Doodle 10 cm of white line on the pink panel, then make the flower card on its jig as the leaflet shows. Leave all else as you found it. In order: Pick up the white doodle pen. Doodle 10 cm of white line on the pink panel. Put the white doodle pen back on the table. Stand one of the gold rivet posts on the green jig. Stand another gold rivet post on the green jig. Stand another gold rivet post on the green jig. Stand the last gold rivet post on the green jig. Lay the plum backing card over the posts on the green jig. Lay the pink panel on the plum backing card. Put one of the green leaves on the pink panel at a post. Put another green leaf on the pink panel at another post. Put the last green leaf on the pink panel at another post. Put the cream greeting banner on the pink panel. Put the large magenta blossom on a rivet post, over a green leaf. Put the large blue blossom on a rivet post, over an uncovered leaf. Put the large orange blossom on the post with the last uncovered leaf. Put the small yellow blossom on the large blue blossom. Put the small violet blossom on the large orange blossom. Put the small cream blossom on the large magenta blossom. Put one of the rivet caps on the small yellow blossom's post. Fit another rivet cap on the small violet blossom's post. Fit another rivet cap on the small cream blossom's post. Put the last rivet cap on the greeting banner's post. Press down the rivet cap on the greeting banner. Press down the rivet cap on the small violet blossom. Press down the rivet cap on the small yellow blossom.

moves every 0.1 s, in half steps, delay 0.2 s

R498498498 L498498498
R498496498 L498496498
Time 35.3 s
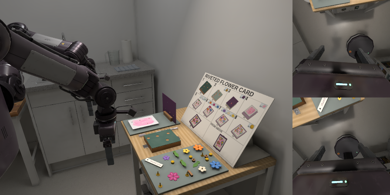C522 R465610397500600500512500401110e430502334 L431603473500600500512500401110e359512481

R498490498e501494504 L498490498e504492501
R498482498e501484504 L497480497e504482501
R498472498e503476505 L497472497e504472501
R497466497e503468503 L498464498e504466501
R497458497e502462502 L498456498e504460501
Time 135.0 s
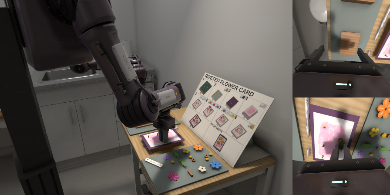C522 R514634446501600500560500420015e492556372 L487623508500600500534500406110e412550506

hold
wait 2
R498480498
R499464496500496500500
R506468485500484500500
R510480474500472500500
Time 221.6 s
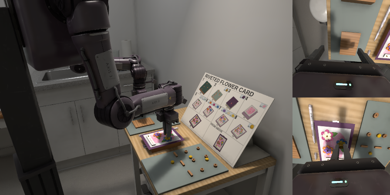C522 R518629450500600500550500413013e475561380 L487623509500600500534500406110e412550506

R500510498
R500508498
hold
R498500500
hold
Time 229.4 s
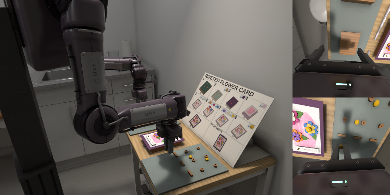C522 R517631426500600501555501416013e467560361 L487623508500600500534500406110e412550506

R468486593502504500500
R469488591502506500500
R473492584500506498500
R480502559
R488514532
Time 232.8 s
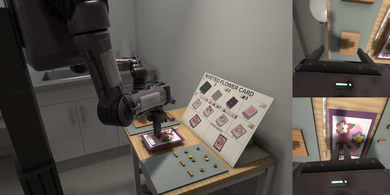C522 R507633459500600500549500413013e477561381 L487623509500600500534500406110e412550506

hold
hold
hold
R498498498
hold
hold
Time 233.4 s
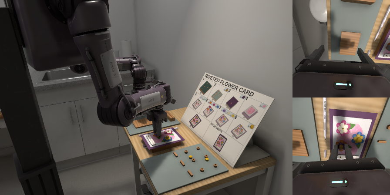C522 R507633460500600500549500413021e477561381 L487623509500600500534500406110e412550506

R500478498
R506462493500496500500
R527470473500484500500
R552484452500472500500
R565496439500466500500
R570504436500464500500
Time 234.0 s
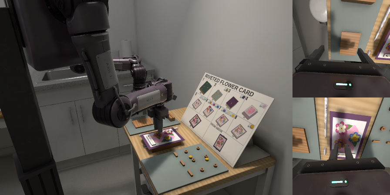C522 R510627457500600501554501416021e473562382 L487623509500600500534500406110e412550506

R572508437498464500500
R570508438498464500500
R568506438500464500500
R570504438500464500500
R570506436500464500500
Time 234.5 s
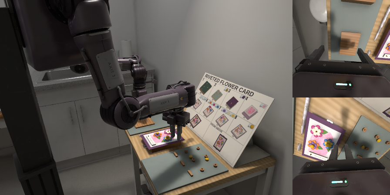C522 R529628440500600500579500439021e481561377 L487623509500600500534500406110e412550506

R568506438500464500500
R565506439500466500500
R562508446500468498500
R542514460500478498500
R524518477500488500500
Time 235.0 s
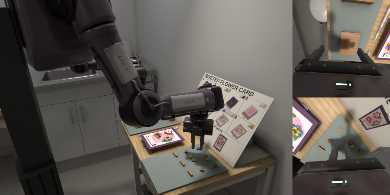C522 R549630423499600500595501470021e495554368 L487623508500600500534500406110e412550506

R509512490500494500500
R500502498
hold
hold
hold
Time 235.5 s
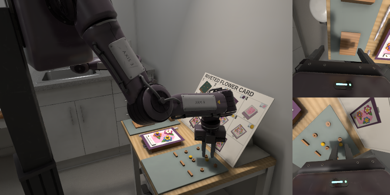C522 R556634416499600500598501482021e500551364 L487623508500600500534500406110e412550506

hold
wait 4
R496510501
R496520501
R496520501500500498500
R498514502
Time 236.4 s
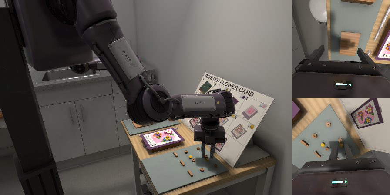C522 R555636416499600500598501482021e500551364 L487623508500600500534500406110e412550506

R498508500
hold
hold
R496496499498500500493
hold
R498498500
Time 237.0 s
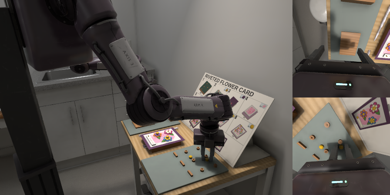C522 R555639417500600500598500481021e500551364 L487623508500600500534500406110e412550506

hold
R498498500500500500495
hold
R498498500500500500495
R498498500500500500504
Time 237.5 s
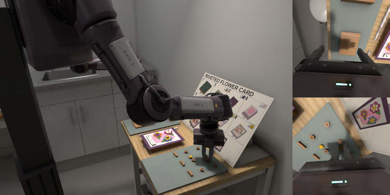C522 R555639417500600500598500482013e500551364 L487623508500600500534500406110e412550506

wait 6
R495478503
R492460508500502500500
R472462533500510500500e481514522
R451472561500518500500
R439480576500524500500
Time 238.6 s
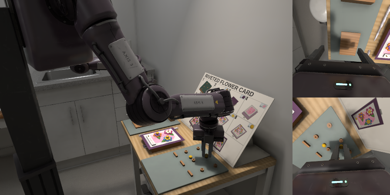C522 R554633418500600500598500480013e499552364 L487623508500600500534500406110e412550506

R436486582500526500500
R434490583500526500500
R436490584500526500500
R436490582500526500500
R438490582502526500500
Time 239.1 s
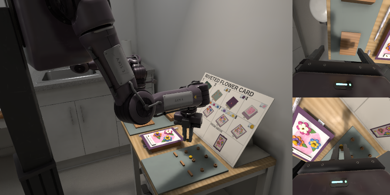C522 R538629440500600500590500457013e490558377 L487623509500600500534500406110e412550506

R439490578500524500500
R443492571500522498500
R459504552502518498500
R477516528502510500500
R490512510
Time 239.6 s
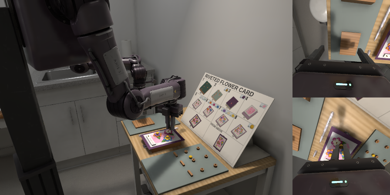C522 R522628462501600500578499438013e482560389 L487623509500600500534500406110e412550506

hold
R500498498500500500500
hold
hold
hold
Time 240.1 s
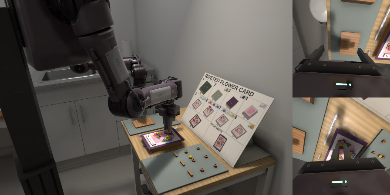C522 R520630465500600500576500435013e483559390 L487623509500600500534500406110e412550506

hold
hold
hold
hold
hold
R499498496
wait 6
R500504500500502500490
R502510500
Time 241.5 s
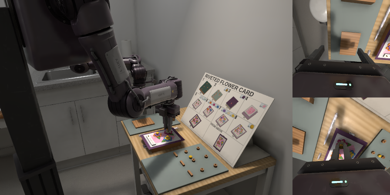C522 R520630465500600500576500435013e483559390 L487623509500600500534500406110e412550506

R500512498
R498510498
hold
hold
hold
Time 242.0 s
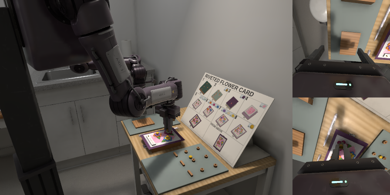C522 R521631465500600500576500435013e484559390 L487623508500600500534500406110e412550506

hold
hold
R497500495
R497494495
hold
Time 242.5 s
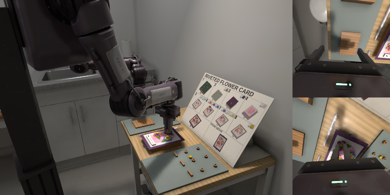C522 R521631465500600500576500435013e484559390 L487623509500600500534500406110e412550506

hold
hold
hold
hold
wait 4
R498500498
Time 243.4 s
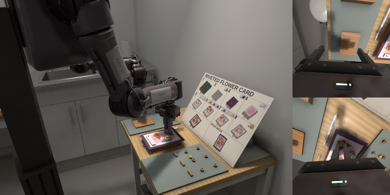C522 R521631465500600500576500435013e484559390 L487623509500600500534500406110e412550506

R498504498
R498506498
R500506498
hold
hold
hold
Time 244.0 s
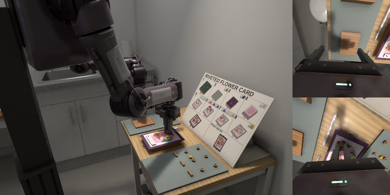C522 R521632465500600500576500435013e484559389 L487623509500600500534500406110e412550506

hold
R497504497
R497508497
hold
R497506497
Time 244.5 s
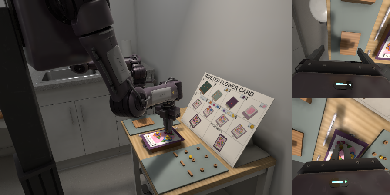C522 R521632465500600500576500435013e484559389 L487623509500600500534500406110e412550506

hold
hold
hold
R497508497
R497510495
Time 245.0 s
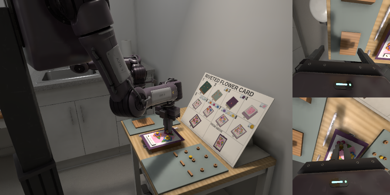C522 R521632465500600500576500435013e485559389 L487623509500600500534500406110e412550506

hold
hold
R497510495
R497512495
hold
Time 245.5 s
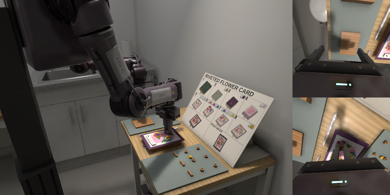C522 R521632465500600500576500435013e485559389 L487623509500600500534500406110e412550506

hold
hold
hold
hold
R497506495
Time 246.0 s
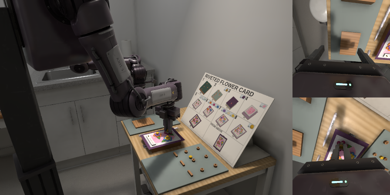C522 R521633465500600500576500435013e485559389 L487623509500600500534500406110e412550506

R497502497
R498498498
R498496498
R498496500
R498496500
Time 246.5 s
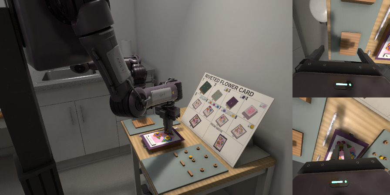C522 R521632464500600500576500435013e484559389 L487623509500600500534500406110e412550506

hold
hold
hold
R498496498
hold
R498498500
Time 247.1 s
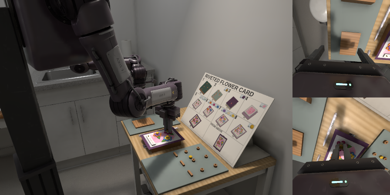C522 R521632465500600500576500435013e484559389 L487623509500600500534500406110e412550506

hold
hold
R498500498
R498504498500500500510
R498504498500500500508
hold
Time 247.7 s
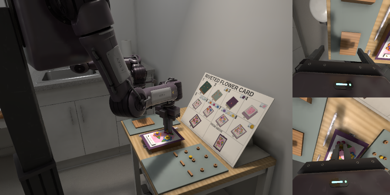C522 R521632465500600500576500435013e484559389 L487623509500600500534500406110e412550506

hold
hold
hold
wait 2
R499476496500498500500
R502458490500494500500
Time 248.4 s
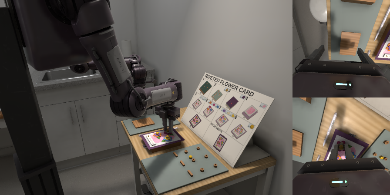C522 R521633465500600500576500435021e484559389 L487623509500600500534500406110e412550506

R514468466500482498500
R526488440500470500500
R531502427500464500500
R533506426500462500500e525496463
R534508424500462500500
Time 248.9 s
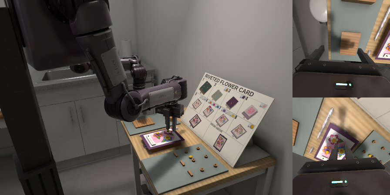C522 R524627456500600500586500448021e481560387 L487623509500600500534500406110e412550506

R533508426500462500500
R531508427498462500500
R531508427498462500500
R531508429500464500500
R529508435500466500500
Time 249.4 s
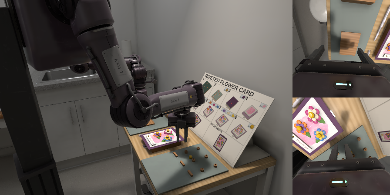C522 R534629435501600500599499483021e487558373 L487623509500600500534500406110e412550506

R521516452500474500500
R511522470500484500500
R503514486
hold
R498498500500500500500
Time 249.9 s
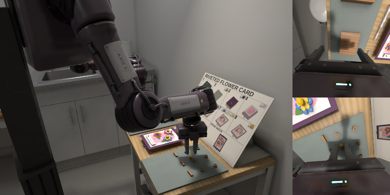C522 R540634421501600500600499508021e493554361 L487623508500600500534500406110e412550506

hold
hold
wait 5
R496498501
hold
hold
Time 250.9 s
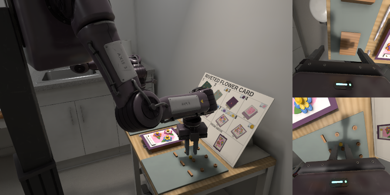C522 R540634421500600500600500508021e493553360 L487623508500600500534500406110e412550506

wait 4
R498510500
R498522500
R498522500
R498518500
hold
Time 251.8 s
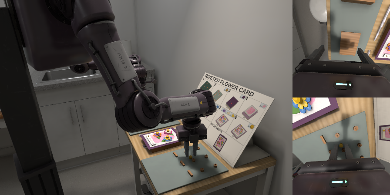C522 R540636421500600500600500508021e493553360 L487623508500600500534500406110e412550506

hold
R496498499
R496500499500500500493
hold
hold
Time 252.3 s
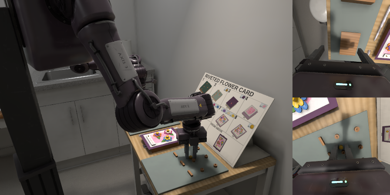C522 R540639422500600500600500508021e494553360 L487623508500600500534500406110e412550506

hold
hold
R498498500500500500495
hold
R498498500500500500495
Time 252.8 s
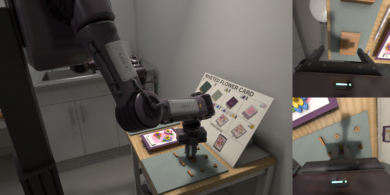C522 R540639421500600500600500508014e494553360 L487623508500600500534500406110e412550506

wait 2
R498480500
R491462504500502500500
R468462521498510500500
R443470542498520500500
R426480555500524500500
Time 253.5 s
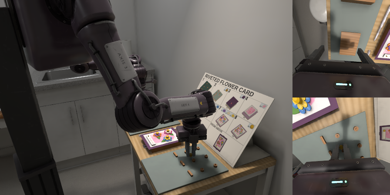C522 R539635422500600500600500507013e493554360 L487623508500600500534500406110e412550506

R421488560500526500500
R420490562500526500500
R419490559500526500500
R421492558500526500500
R421492558500526500500
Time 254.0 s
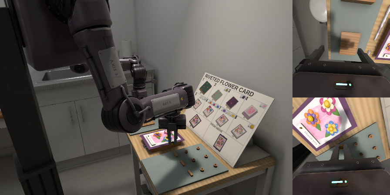C522 R520630437500600500599500485013e481559369 L487623509500600500534500406110e412550506

R423492556500526500500
R431494552502524500500
R451506536502516500500
R471516520500508500500
R490512506500504500500
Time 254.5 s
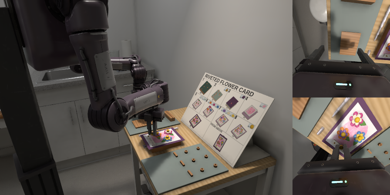C522 R500628453500600500592500461013e471562376 L487623509500600500534500406110e412550506

hold
hold
hold
hold
hold
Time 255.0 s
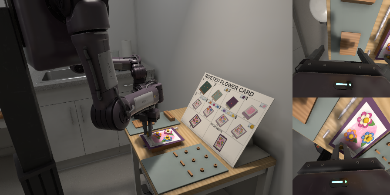C522 R496630456500600500590500457013e473562377 L487623509500600500534500406110e412550506

hold
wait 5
R500502498
R500506498
R500508498
R500508498
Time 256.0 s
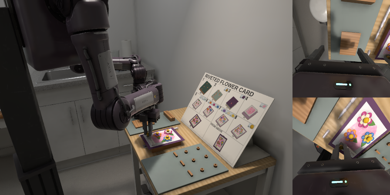C522 R496631456500600500590500457013e473562377 L487623509500600500534500406110e412550506

hold
hold
hold
hold
R498502498
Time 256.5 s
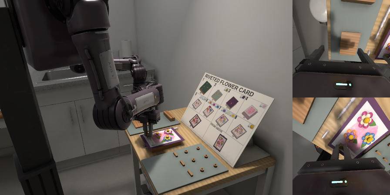C522 R496632456500600500590500457013e475561376 L487623509500600500534500406110e412550506

R498504498
R497508497
R497510495
R497512495
R497512493500500500500
R497512493500500500490
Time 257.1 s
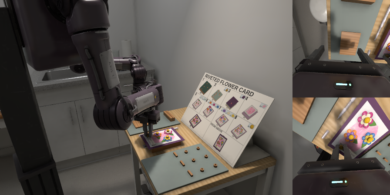C522 R496633456500600500590500457014e475561376 L487623508500600500534500406110e412550506

hold
hold
hold
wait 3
R499502496
R498496498
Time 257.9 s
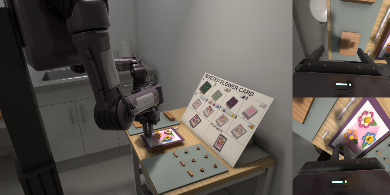C522 R496633456501600501590500457013e476561375 L487623509500600500534500406110e412550506

hold
hold
hold
R498496498
hold
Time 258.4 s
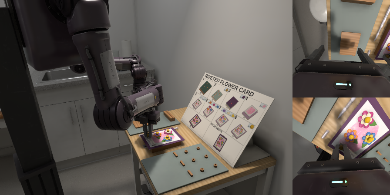C522 R496633456500600500590500457013e475561376 L487623509500600500534500406110e412550506

R500496500
R500498500
hold
hold
R498494498
R498490498
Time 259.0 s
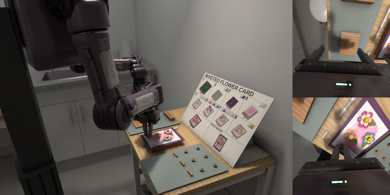C522 R496632456500600500590500457013e475561376 L487623509500600500534500406110e412550506

R498496500
R498504500
R500508498
R500508498
hold
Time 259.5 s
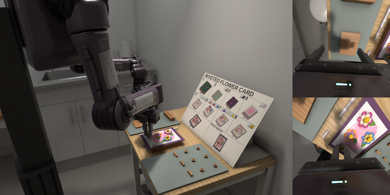C522 R496632456500600500590500457013e474561376 L487623509500600500534500406110e412550506

hold
hold
R498500498500500500510
R498500498500500500508
hold
